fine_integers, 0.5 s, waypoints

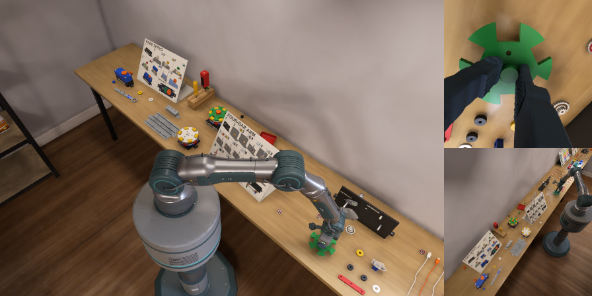R -119 -638 875, 10 -11 -99, 73 -67 15, 23. Base. Camera -624 -95 2235, 64 -10 -77, -16 -99 -1
-11910,-63751,87478,27511,11984,705,2255,0,0,0

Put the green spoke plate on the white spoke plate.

-4677,-56846,95478,23110,19474,1288,93,-45,-54,-1
